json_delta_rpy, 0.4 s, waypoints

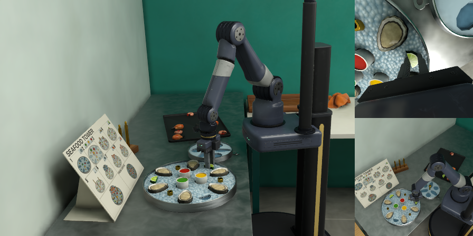R 377 226 44, 0 0 -100, -68 -73 0, 22. Base. Camera 588 1719 761, -6 -95 -32, -99 8 -7

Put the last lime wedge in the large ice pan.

{"arm": {"position": {"x": -0.3, "y": 0.1, "z": -1.2}, "grip": 0.32}, "base": {"forward": 0.1, "left": -0.1, "turn_left": 0.0}}
